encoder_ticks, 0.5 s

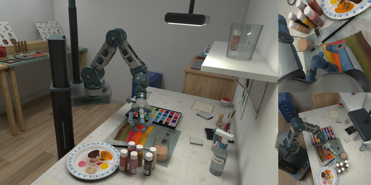R joints 99 -69 25 126 39 15 -120, 228 -516 75, -18 -60 -78, 20 75 -63, 84, tips 0 -126 136, 18 0 158, 0 -23 98, -18 0 158. Torso joints 523. Base. Camera -73 -1317 629, 31 87 -38, 95 -31 6
3179,1262,2333,3476,2491,2215,682,84,0,-126,136,18,0,158,0,-23,98,-18,0,158,523,0,0,2048

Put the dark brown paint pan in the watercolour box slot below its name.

3226,1405,2435,3340,2405,2126,505,84,0,-126,135,18,0,158,0,-23,98,-18,0,158,523,0,0,2048
